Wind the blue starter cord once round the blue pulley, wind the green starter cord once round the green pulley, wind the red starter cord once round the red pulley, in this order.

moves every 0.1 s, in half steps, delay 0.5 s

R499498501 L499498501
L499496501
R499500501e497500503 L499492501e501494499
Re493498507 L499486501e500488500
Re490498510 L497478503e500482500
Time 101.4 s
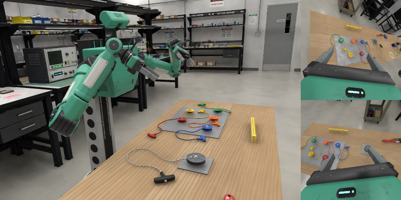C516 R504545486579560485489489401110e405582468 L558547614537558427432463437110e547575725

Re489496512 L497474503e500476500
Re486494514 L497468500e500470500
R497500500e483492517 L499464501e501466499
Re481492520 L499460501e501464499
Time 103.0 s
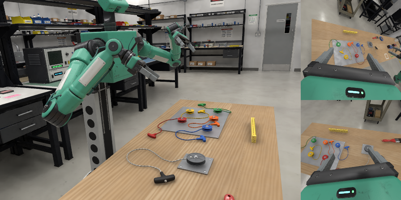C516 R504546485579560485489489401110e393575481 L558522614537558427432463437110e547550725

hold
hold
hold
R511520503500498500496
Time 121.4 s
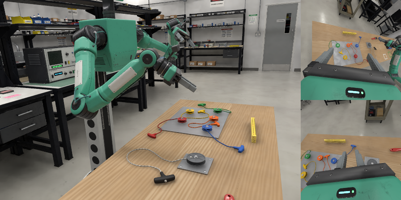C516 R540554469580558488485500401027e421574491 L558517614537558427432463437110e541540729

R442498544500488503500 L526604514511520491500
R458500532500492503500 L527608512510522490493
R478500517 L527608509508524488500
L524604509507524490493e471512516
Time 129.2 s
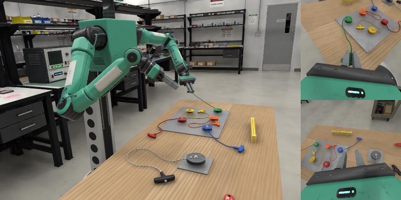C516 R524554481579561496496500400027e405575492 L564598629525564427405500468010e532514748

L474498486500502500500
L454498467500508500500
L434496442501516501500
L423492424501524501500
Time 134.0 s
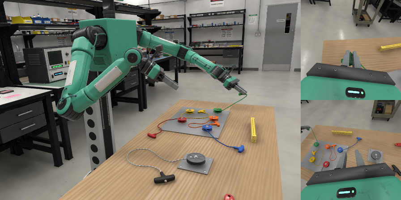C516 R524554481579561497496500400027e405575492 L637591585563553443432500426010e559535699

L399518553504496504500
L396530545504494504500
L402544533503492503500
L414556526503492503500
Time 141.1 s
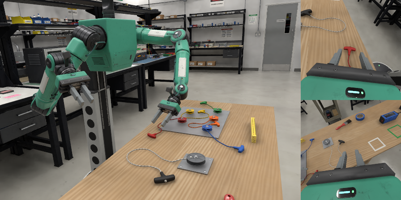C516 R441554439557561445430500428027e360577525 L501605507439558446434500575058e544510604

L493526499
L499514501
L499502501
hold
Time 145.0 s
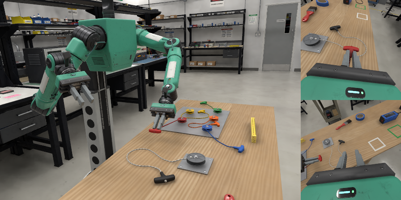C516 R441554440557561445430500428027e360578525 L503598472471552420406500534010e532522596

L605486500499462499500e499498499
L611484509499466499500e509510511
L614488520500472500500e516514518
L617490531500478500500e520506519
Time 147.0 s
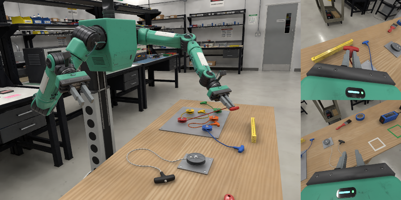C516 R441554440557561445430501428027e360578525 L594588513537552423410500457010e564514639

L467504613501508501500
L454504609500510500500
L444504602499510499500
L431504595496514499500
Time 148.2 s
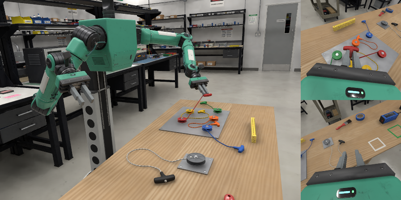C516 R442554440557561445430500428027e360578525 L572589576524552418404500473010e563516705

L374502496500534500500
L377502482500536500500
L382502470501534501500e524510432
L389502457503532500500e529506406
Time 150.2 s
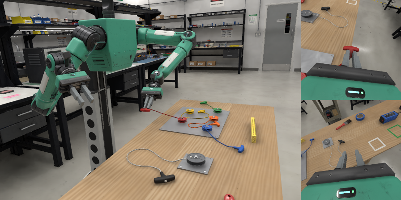C516 R441555440557561445430500428027e360578525 L490594526471559425407500536010e558514626

L522558468497490500500e470564491
L514550486e477556498
L510542496499496499500e482546502
L506532500500496500500
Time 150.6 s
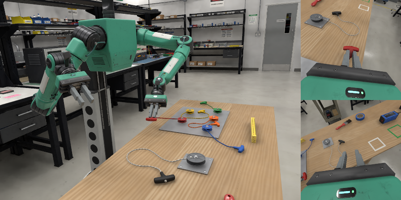C516 R442555440557561445430500428027e360578524 L498601506480557420403500525010e551525617

L501522501
L500512503
hold
hold
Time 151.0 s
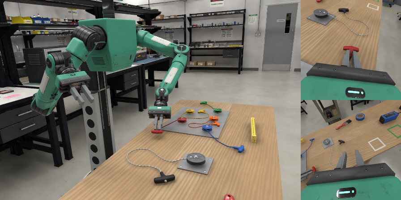C516 R441555440557561445430500428027e360578524 L502612499484556418402500519010e546536616

L499498501500500500517
hold
hold
hold
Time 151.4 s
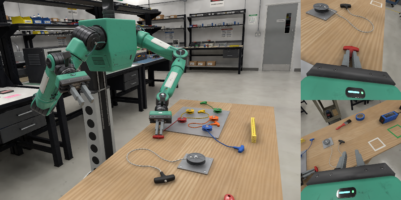C516 R441554440557561445430500428027e360578525 L503617499486556418402500517010e544539617

hold
hold
L500476503
L500450503500500500533
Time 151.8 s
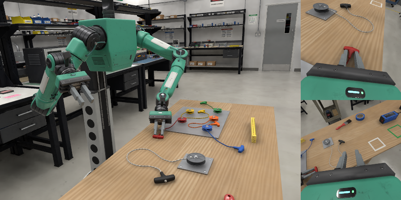C516 R441555440557561445430501428027e360578525 L502617499485556418402500518027e544539617

L502422507500502500500
L502410513500504500540
L505402524501504499520
L504404537503504500500
L507416554503504500500
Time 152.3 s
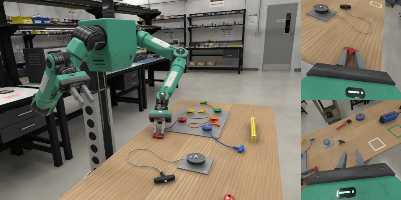C516 R442554440557561445430500428027e360578524 L502612499485556418402500518028e546535616

L510436565
L510460562500504500500e531462549
L505480549e522486541
Re506502497 L502492527e510496521
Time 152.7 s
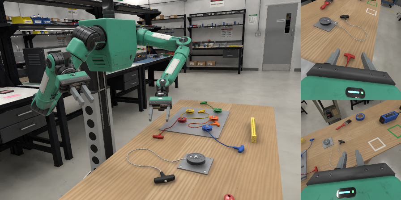C516 R442554440557561445430501428027e360578525 L503593503484557419402500520070e553515617

L499496510e503498506
Le500502500
hold
hold
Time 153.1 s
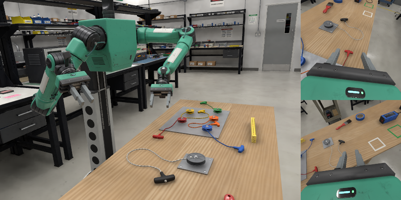C516 R442554440557561445430500428027e360578525 L505584515482557420402500522070e559506626

hold
hold
hold
hold
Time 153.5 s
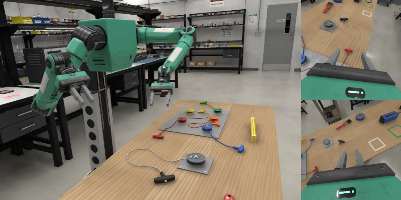C516 R441555439557561445430501428027e361578525 L505584516482557420403500522070e559506627

hold
hold
hold
hold
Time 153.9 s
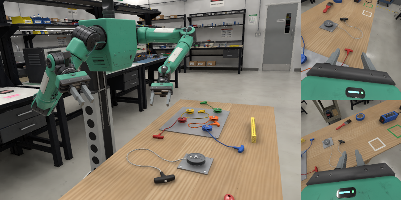C516 R442554440557561445430500428027e361578525 L505584516482557420403500522070e559506627

hold
hold
hold
hold
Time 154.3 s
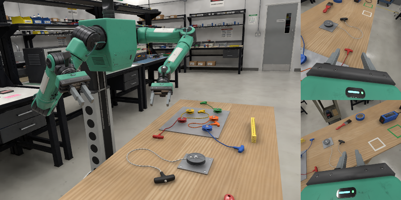C516 R442554440557561445430500428027e361578525 L505584516482557420403500522070e559506627

hold
hold
hold
hold
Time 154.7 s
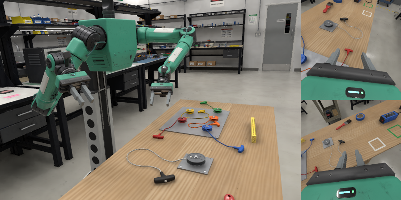C516 R442554440557561445430500428027e361578525 L505584516482557420403500522070e559506627

done
